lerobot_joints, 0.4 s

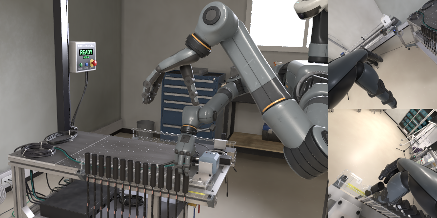R joints 58 53 -78 115 75 -41 -10, 472 3 67, 0 0 -100, 13 99 0, 34, tips 17 20 124, 26 71 125, 6 71 124, -13 41 67. L joints 14 69 29 127 75 -105 30, 462 393 414, 0 0 -100, -100 0 0, 96, tips 17 13 122, 29 -106 123, 6 -107 125, -18 -107 121. Torso joints 711. Base. Camera 299 1212 570, 21 -95 -21, -97 -22 3
{"right_j1.pos": 58.4, "right_j2.pos": 53.3, "right_j3.pos": -77.9, "right_j4.pos": 115.4, "right_j5.pos": 74.5, "right_j6.pos": -41.0, "right_j7.pos": -10.3, "right_grip.pos": 36, "right_thumb_x.pos": 16.7, "right_thumb_y.pos": 20.4, "right_thumb_z.pos": 124.0, "right_index_x.pos": 25.7, "right_index_y.pos": 71.3, "right_index_z.pos": 124.8, "right_middle_x.pos": 5.6, "right_middle_y.pos": 71.1, "right_middle_z.pos": 124.5, "right_ring_x.pos": -13.1, "right_ring_y.pos": 40.5, "right_ring_z.pos": 66.6, "left_j1.pos": 13.8, "left_j2.pos": 69.4, "left_j3.pos": 28.7, "left_j4.pos": 127.4, "left_j5.pos": 75.0, "left_j6.pos": -104.9, "left_j7.pos": 29.7, "left_grip.pos": 100, "left_thumb_x.pos": 16.8, "left_thumb_y.pos": 12.6, "left_thumb_z.pos": 122.0, "left_index_x.pos": 29.1, "left_index_y.pos": -106.0, "left_index_z.pos": 123.5, "left_middle_x.pos": 5.6, "left_middle_y.pos": -106.9, "left_middle_z.pos": 124.6, "left_ring_x.pos": -18.0, "left_ring_y.pos": -107.0, "left_ring_z.pos": 121.0, "t1.pos": 711.0, "forward.pos": 0.0, "left.pos": 0.0, "turn_left.pos": 0.0}

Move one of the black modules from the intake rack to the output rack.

{"right_j1.pos": 57.3, "right_j2.pos": 52.0, "right_j3.pos": -78.8, "right_j4.pos": 113.9, "right_j5.pos": 73.0, "right_j6.pos": -39.9, "right_j7.pos": -10.7, "right_grip.pos": 6, "right_thumb_x.pos": 16.6, "right_thumb_y.pos": 26.4, "right_thumb_z.pos": 123.1, "right_index_x.pos": 25.1, "right_index_y.pos": 63.6, "right_index_z.pos": 124.0, "right_middle_x.pos": 5.6, "right_middle_y.pos": 64.0, "right_middle_z.pos": 123.7, "right_ring_x.pos": -13.1, "right_ring_y.pos": 40.5, "right_ring_z.pos": 66.1, "left_j1.pos": 13.8, "left_j2.pos": 69.5, "left_j3.pos": 28.6, "left_j4.pos": 127.3, "left_j5.pos": 75.0, "left_j6.pos": -104.9, "left_j7.pos": 29.7, "left_grip.pos": 100, "left_thumb_x.pos": 16.8, "left_thumb_y.pos": 12.6, "left_thumb_z.pos": 122.0, "left_index_x.pos": 29.1, "left_index_y.pos": -106.0, "left_index_z.pos": 123.5, "left_middle_x.pos": 5.6, "left_middle_y.pos": -106.9, "left_middle_z.pos": 124.6, "left_ring_x.pos": -18.0, "left_ring_y.pos": -107.0, "left_ring_z.pos": 121.0, "t1.pos": 710.9, "forward.pos": 0.0, "left.pos": 0.0, "turn_left.pos": 0.0}
